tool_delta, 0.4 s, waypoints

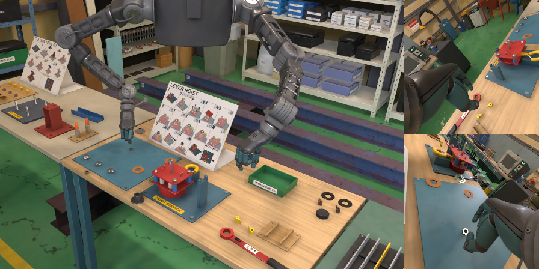R -308 902 1650, 1 100 0, 3 0 -100, 16, tips 17 25 106, 17 69 108, 6 43 74, -10 41 66. L 168 732 1177, 0 100 1, 93 -1 37, 17, tips 15 -25 125, 15 -70 125, 6 -43 74, -10 -40 66. Base. Camera 947, 1 46 89, 100 -2 0

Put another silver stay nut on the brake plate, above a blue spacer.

R497495514500500501501t501500500i500500500m500500500r500500499 L500500500t500500500i500501500m500500500r500500500 B500500500
